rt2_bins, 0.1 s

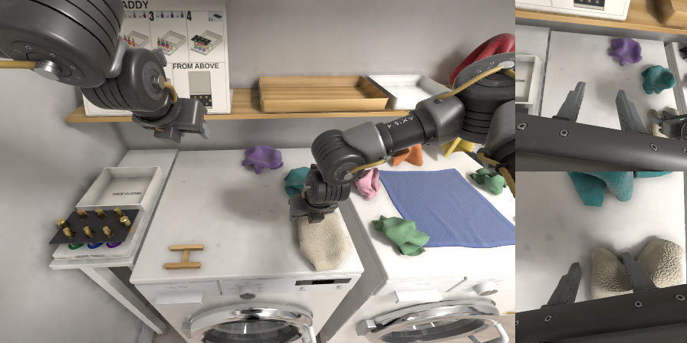R 519 -159 39, 34 3 -94, 10 -99 0, 60. L 551 116 312, 66 -13 -74, -20 -98 0, 46. Base. Head -3 41. Camera 135 -4 557, 75 -4 -66, -5 -100 0

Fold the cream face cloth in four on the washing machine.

0 128 128 123 128 128 128 116 127 134 115 128 131 126 139 128 128 128 128 128
